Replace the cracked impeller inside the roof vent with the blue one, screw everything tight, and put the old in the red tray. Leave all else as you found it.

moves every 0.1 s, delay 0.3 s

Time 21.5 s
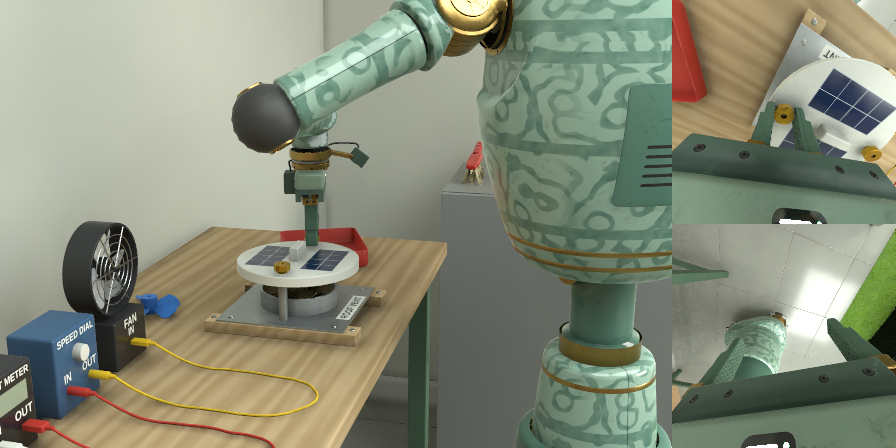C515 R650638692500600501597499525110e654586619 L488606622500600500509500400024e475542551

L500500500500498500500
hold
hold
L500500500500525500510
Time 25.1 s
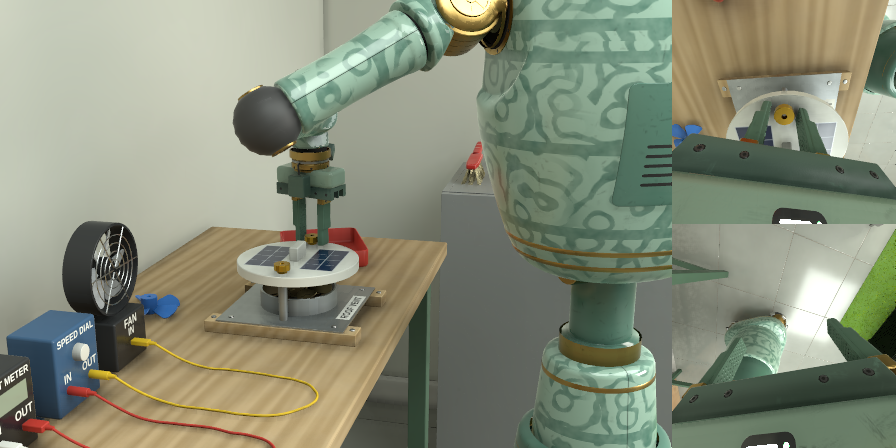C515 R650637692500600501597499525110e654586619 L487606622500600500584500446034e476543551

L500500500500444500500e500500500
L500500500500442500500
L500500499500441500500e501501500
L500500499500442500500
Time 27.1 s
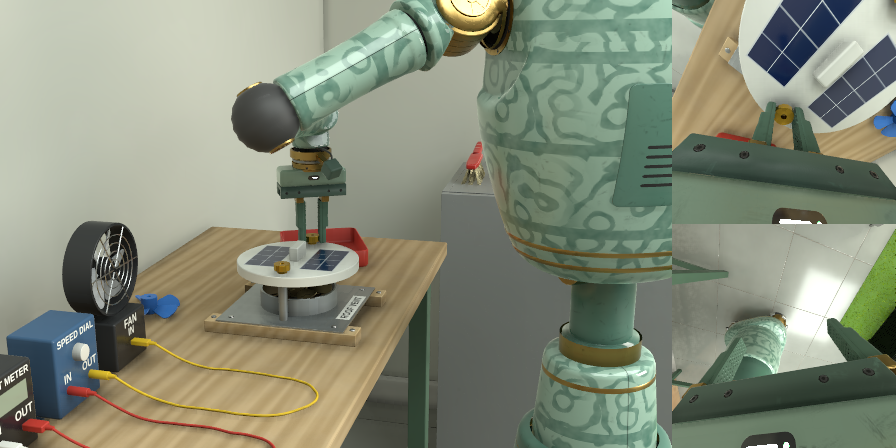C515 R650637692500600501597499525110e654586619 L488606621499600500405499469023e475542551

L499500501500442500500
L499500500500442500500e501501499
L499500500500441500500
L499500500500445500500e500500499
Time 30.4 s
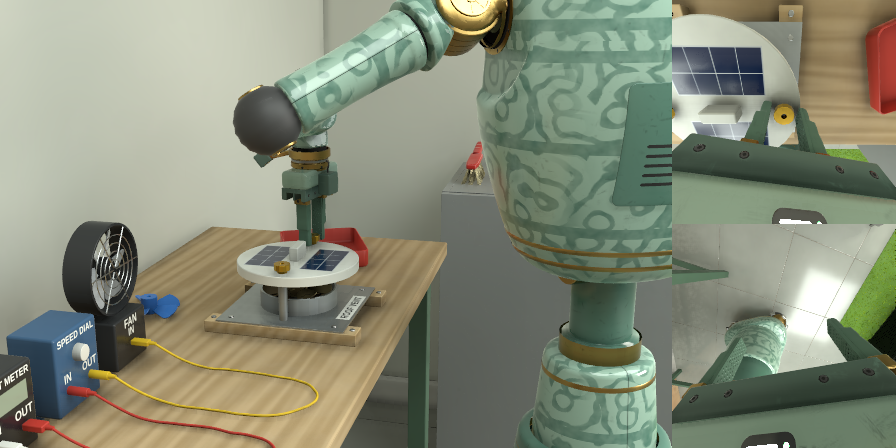C515 R650637692500600501597499525110e654586619 L487606622500600500558500581034e476543551

L500499500500559500500e501502500
L500500499500558501500
L501500500501554500500
L501500500500534500500
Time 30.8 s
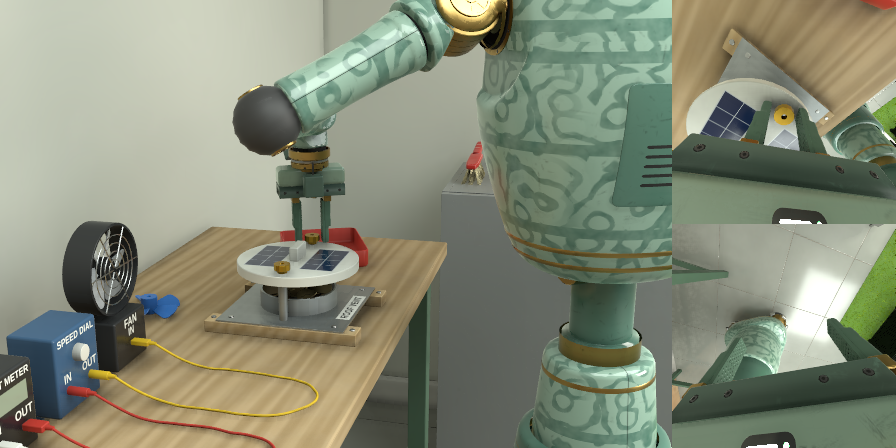C515 R650637692500600501597499525110e654586619 L487606622500600500600500506034e476543550

L500499500500512500500
hold
hold
L500500499500475500466e502503499
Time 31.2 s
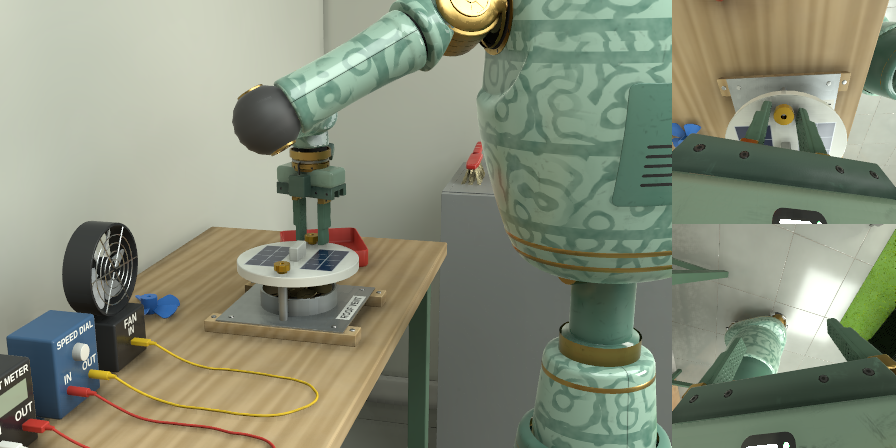C515 R650637692500600501597499525110e654586619 L488606622500600500584500446034e476543551

L500500499500450500500
L500500500500442500500e501501500
L500500500500441500500
L500500500500441500500e500500501
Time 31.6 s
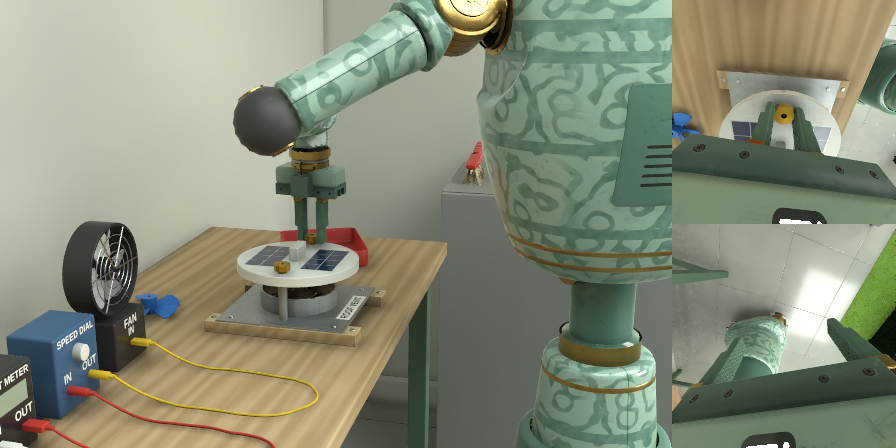C515 R650637692500600501597499525110e654586619 L488606621500600500598500479024e476543550

L500500500499442500500
L500500500500442500500e500501501
L500500500500441499500
L500500500500441499500e500500501
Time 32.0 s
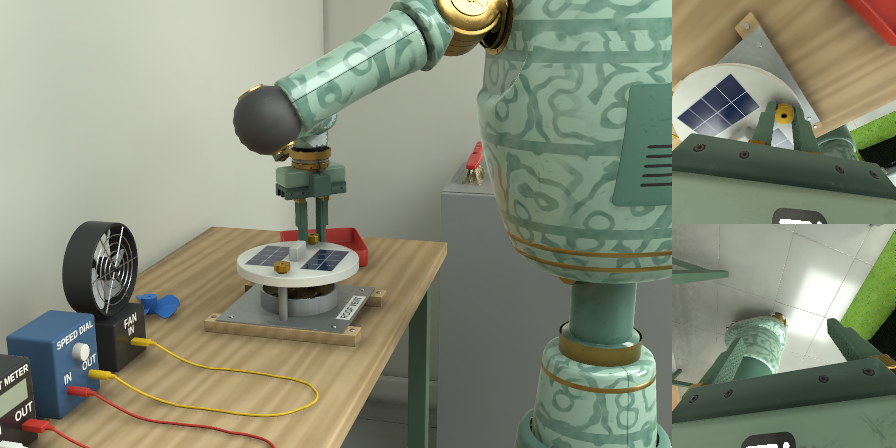C515 R650637692500600501597499525110e654586619 L488606621500600500578500563023e476542550

L500500500500442499500e501501501
L500500500500442499500
L500500500500441499500e500500501
L500500500500441499500e501501500
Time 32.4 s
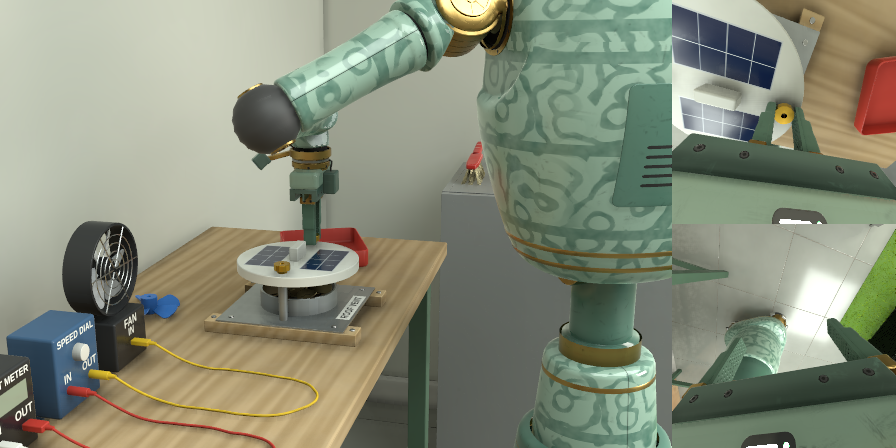C515 R650637692500600501597499525110e654586619 L488606622500600500511500599023e475542550

L500500500500442499500e501501500
L500500500500442499500
L500500500500442499500e500500500
L500500500500441499500
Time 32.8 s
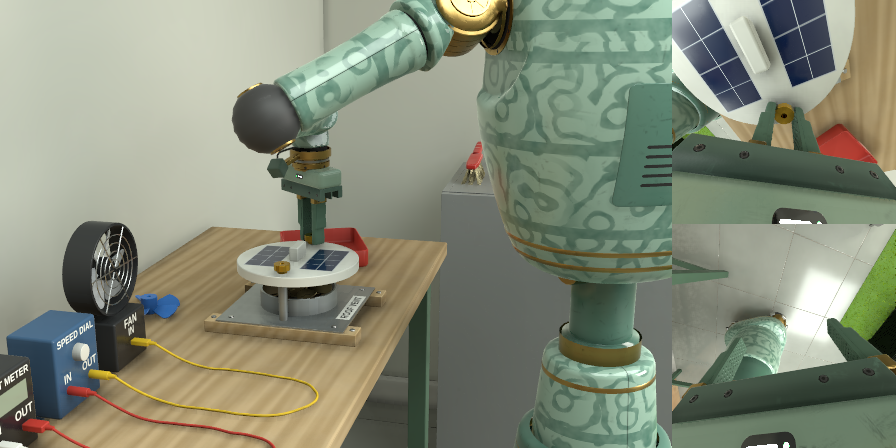C515 R650637692500600501597499525110e654586619 L488606622500600500422499563023e475542550

L500500500500441499500e500500500
L500500500500442499500e501502500
L500500500500442499500
L500500500500441499500e500500500
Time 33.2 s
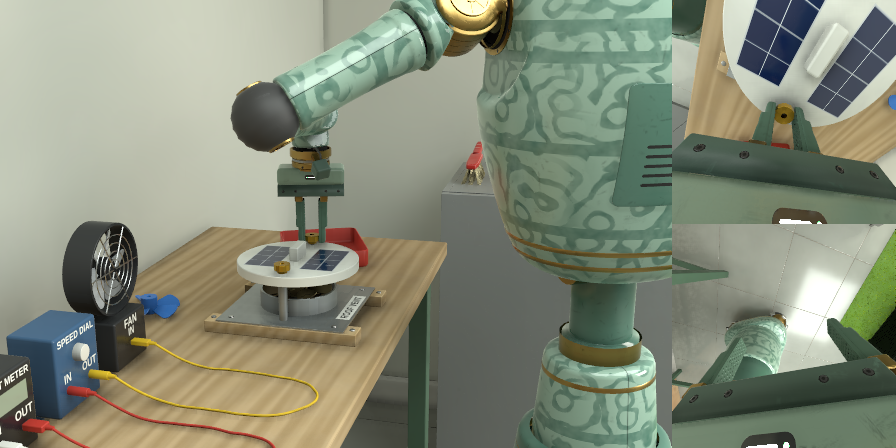C515 R650637692500600501597499525110e654586619 L488606622499600500402499479023e475542551

L500500500500441499500
L500500500500442499500e501501499
L500500500500442499500
L500500500500441499500e501501499
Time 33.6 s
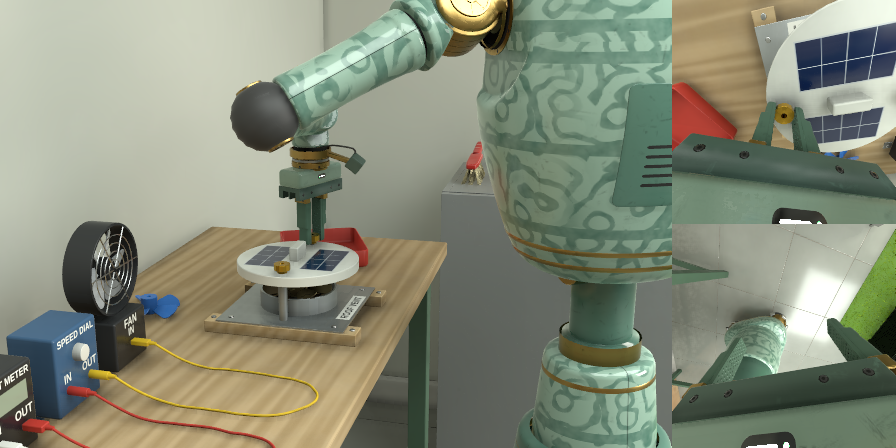C515 R650637692500600501597499525110e654586619 L487606622499600500445500416023e475541551

L500500500500445500500
L500500500500467500500
L500500500500489500500
L500500500500498500500
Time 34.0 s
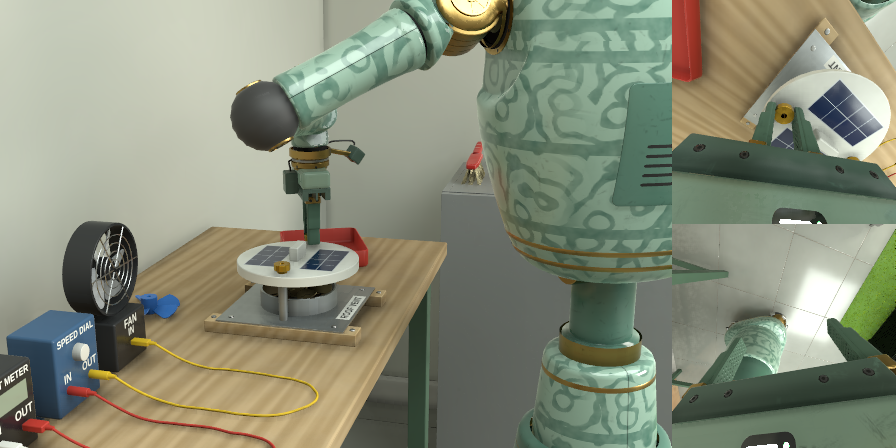C515 R650637692500600501597499525110e654586619 L487606621500600500539500408023e475541551

hold
L500500500500504500511
L500500500500525500500e502504499
L500500500501547500500
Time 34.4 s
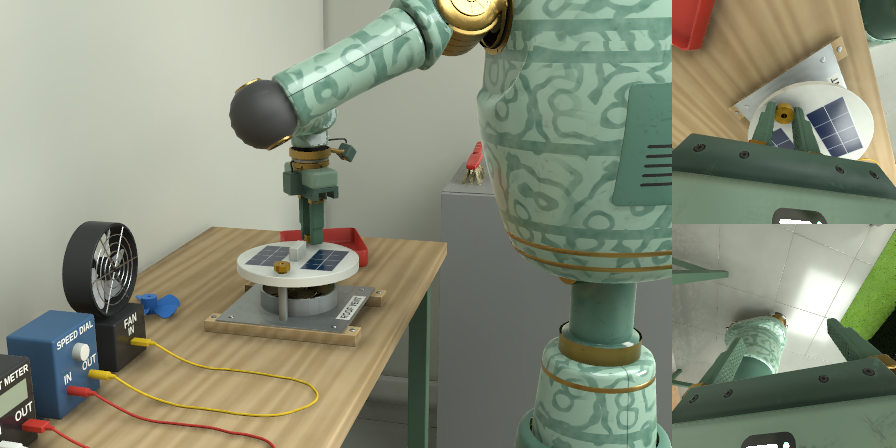C515 R650637692500600501597499525110e654586619 L487606621500600500548500412023e475541551

L501500500501556500500e501501499
L501499500500558500500e500501501
L500499500500559500500
L500500500500559500500e500500500
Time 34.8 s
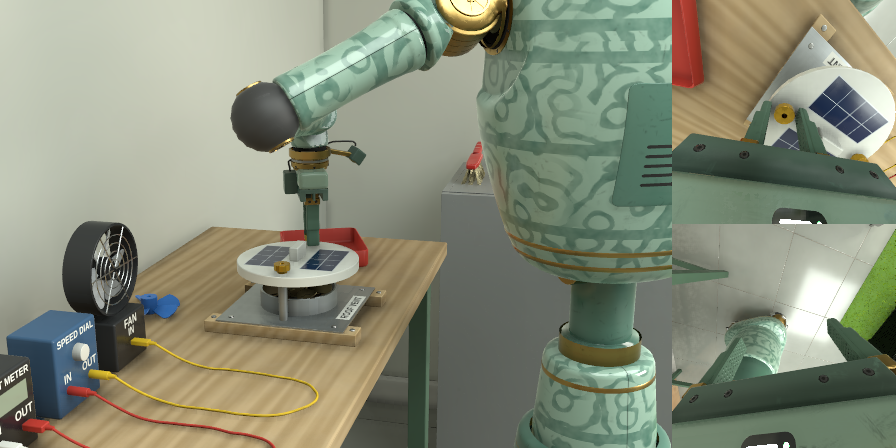C515 R650637692500600501597499525110e654586619 L487606622500600501502501400034e475542551

L500500500500558500500
L500500500500558500500e501502500
L500500500500558500500
L500500499501558500500e501501499
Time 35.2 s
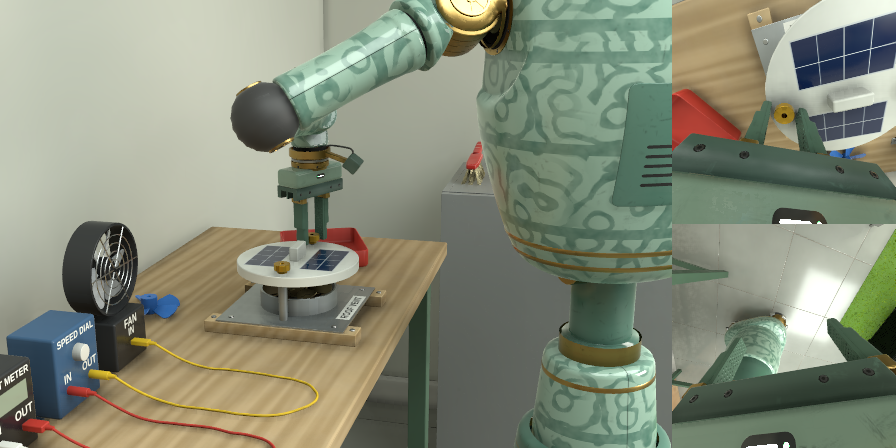C515 R650637692500600501597499525110e654586619 L488606622500600500423500436034e475542551

L500499499501559501500
L501499500500559501500e501502500
L500500500500558500500
L500500500500558500500e501502500
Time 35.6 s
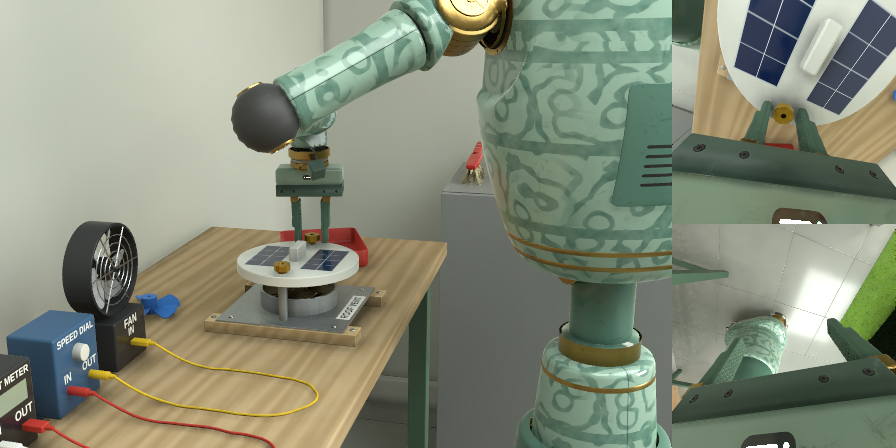C515 R650638692500600501597499525110e654586619 L487606622500600500402500518034e475542551

L500500499500559500500
L500499500501559500500e500500500
L500499500501558500500e501502499
L500500500500558501500
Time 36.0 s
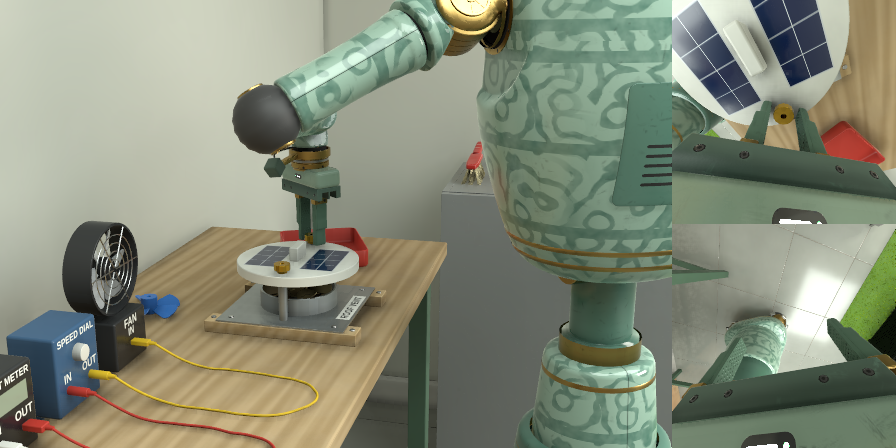C515 R650637692500600501597499525110e654586619 L488606622500600500463500593034e475542551

L500500500500559501500e501501500
L500500500501559500500
L500500499501558500500e502502498
L500500499500554500500
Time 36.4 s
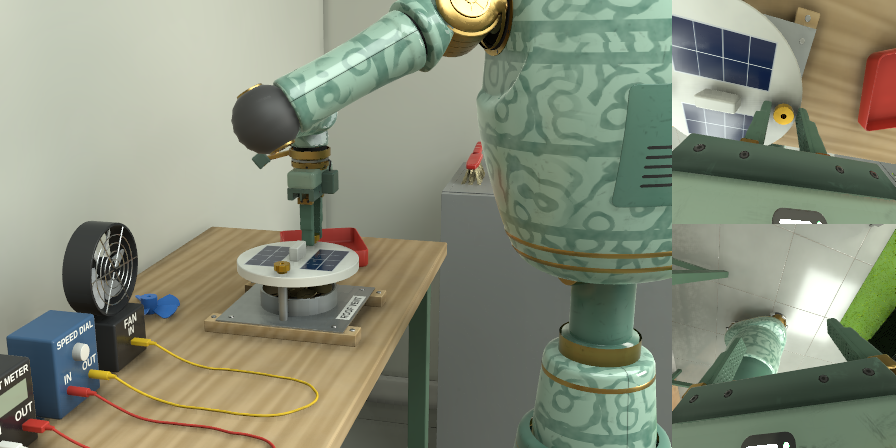C515 R650637692500600501597499525110e654586619 L487606622500600500539500592034e475542551

L501499500500533500500
L500499501500512500500
L500500500500502500500
hold
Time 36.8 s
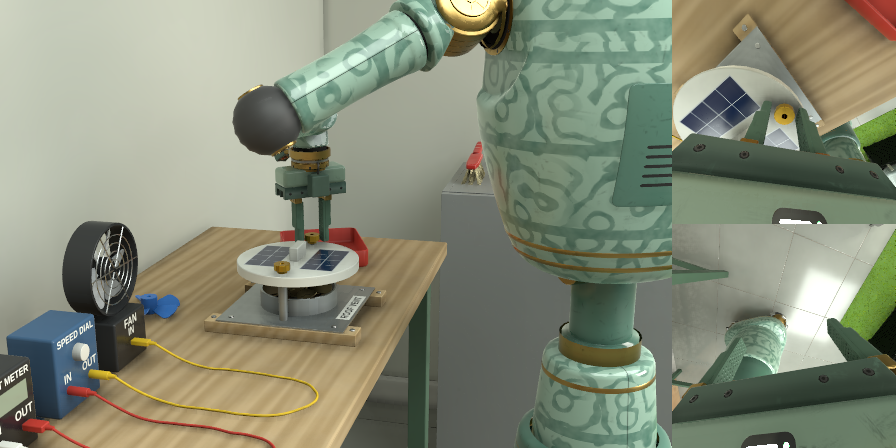C515 R650637692500600501597499525110e654586619 L488606622500600500595500533034e476542551

L500500499500495500466
L500499500500475500500e502503499
L500499500500453500500
L500499500500443500500e500499500
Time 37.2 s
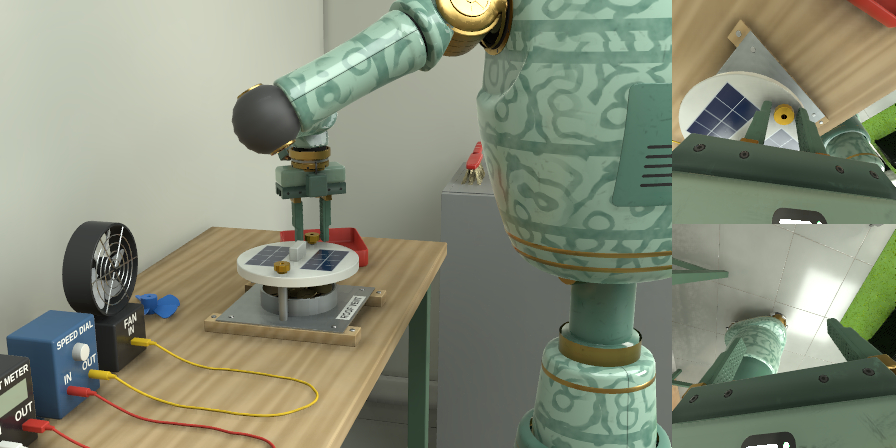C515 R650637692500600501597499525110e654586619 L487606622500600500594500533025e475542551

L500499500500442500500
L500498500500442500500e499499500
L500498500500442500500
L500498500500441500500e499499500
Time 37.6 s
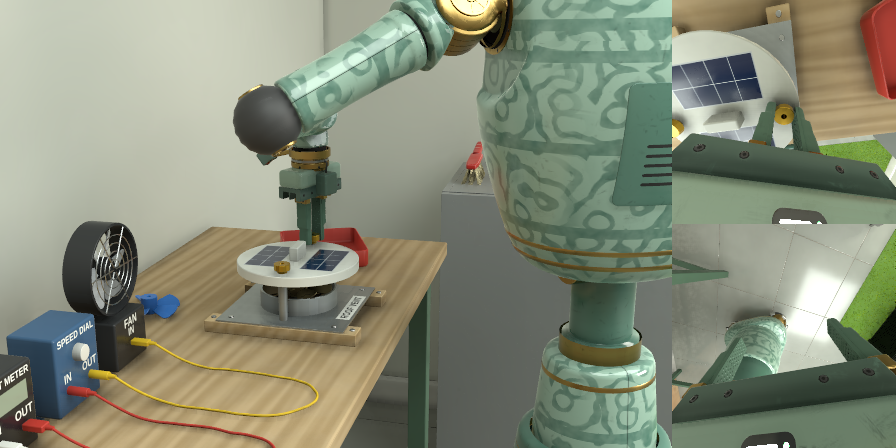C515 R650637692500600501597499525110e654586619 L487606622500600500543500590023e476542550

L500498500500441499500
L500498500500442499500e500499501
L500498500499442500500
L500498500499441500500e499499501
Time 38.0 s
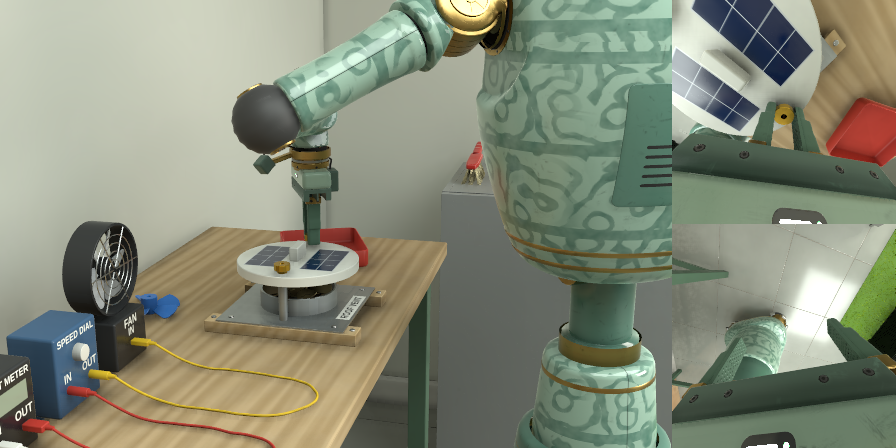C515 R650637692500600501597499525110e654586619 L487606621500600500467499594023e475542550

L500498500500441499500
L500497500500442499500e499498501
L500497500500442499500
L500497500500441499500e498496501
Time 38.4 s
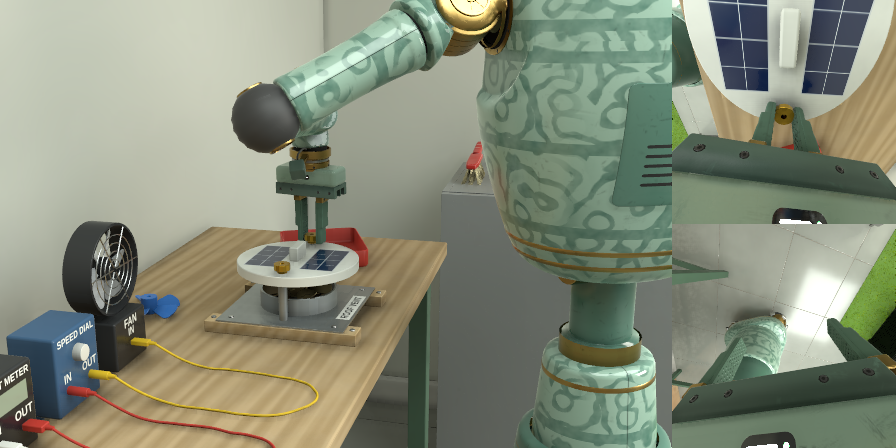C515 R650637692500600501597499525110e654586619 L488606621500600500403499523023e475542550

L500497500500441499500e499498501
L500497500500442499500
L500497500500442499500e499498501
L500497500500441499500
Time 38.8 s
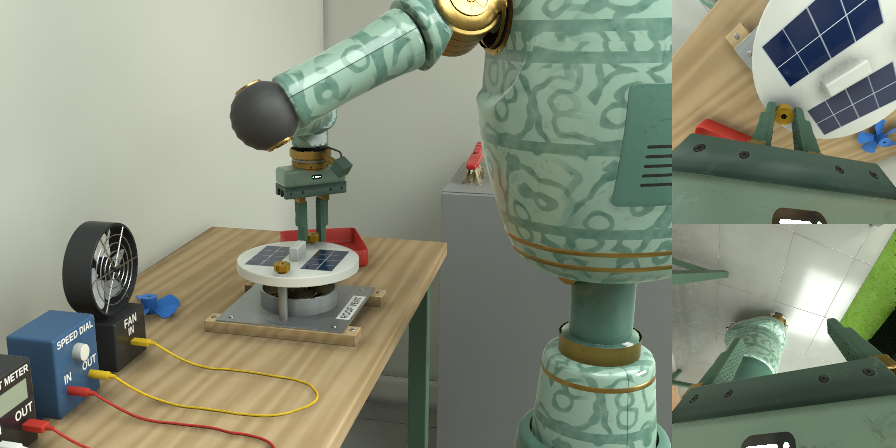C515 R650637692500600501597499525110e654586619 L488606621500600500415500448023e475541551

L500499500499441500500e499499501
L500499500499442500500
L500499500500446500500e500500499
L500499500500466500500
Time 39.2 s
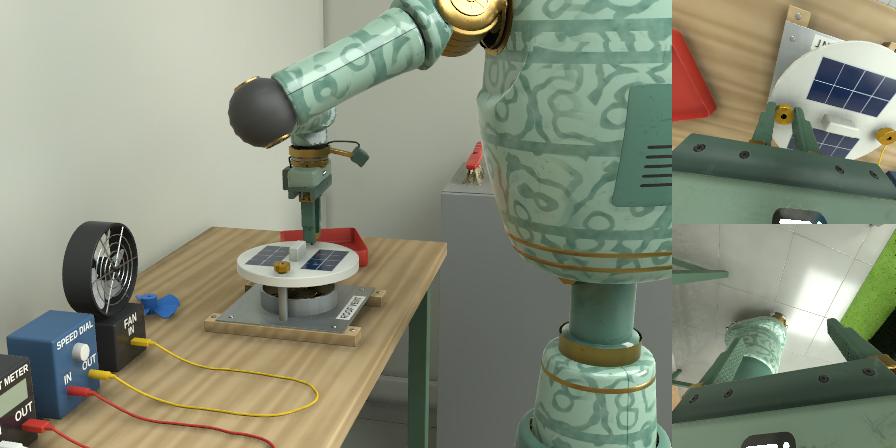C515 R650637692500600501597499525110e654586619 L487605622500600500487500401023e474540551

hold
hold
hold
L500498500
